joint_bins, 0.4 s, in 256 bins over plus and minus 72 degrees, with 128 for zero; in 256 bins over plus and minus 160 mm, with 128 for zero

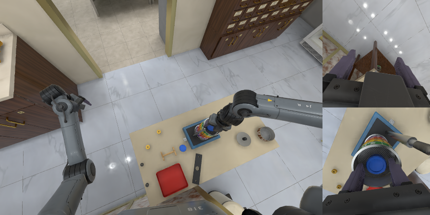R joints 91 63 -119 126 -67 -15 -2, 333 -305 234, 0 0 -100, -49 -87 0, 56. L joints 20 13 10 87 26 -111 16, 508 431 231, 0 0 -100, 81 -58 0, 94. Torso joints 544. Base. Camera 216 -6 911, 36 -4 -93, -11 -99 0

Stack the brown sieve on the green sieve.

135 137 131 135 119 133 126 53 128 128 128 128 128 128 128 255 128 128 128 128
